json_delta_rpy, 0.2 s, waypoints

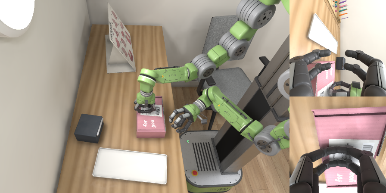R 537 -29 63, 1 0 -100, -100 4 -1, 0, tips 18 -6 129, 18 3 129, -18 4 129, -18 -6 130. L 418 125 143, 80 52 -28, 34 -2 94, 31, tips 18 24 131, 18 -23 131, -18 -23 130, -18 23 131. Base. Camera 619 592 976, -8 -61 -79, -100 6 5

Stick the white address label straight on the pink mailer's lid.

{"right": {"position": {"x": -23.8, "y": -0.1, "z": -6.5}, "rotation": {"roll": -0.3, "pitch": 0.5, "yaw": 0.1}, "thumb": {"thumb_x": 0.3, "thumb_y": 16.1, "thumb_z": -12.9}, "index": {"index_x": 0.0, "index_y": -25.8, "index_z": -21.6}, "middle": {"middle_x": 0.0, "middle_y": -26.6, "middle_z": -21.1}, "ring": {"ring_x": 0.0, "ring_y": 26.9, "ring_z": -22.0}}, "left": {"position": {"x": -2.8, "y": 37.4, "z": 3.3}, "rotation": {"roll": 0.4, "pitch": 1.5, "yaw": 0.1}, "thumb": {"thumb_x": 0.0, "thumb_y": -0.1, "thumb_z": 0.0}, "index": {"index_x": 0.0, "index_y": -0.5, "index_z": 0.1}, "middle": {"middle_x": 0.0, "middle_y": 0.1, "middle_z": 0.1}, "ring": {"ring_x": 0.0, "ring_y": -0.7, "ring_z": -0.2}}, "base": {"forward": -0.1, "left": 0.1, "turn_left": 0.0}}
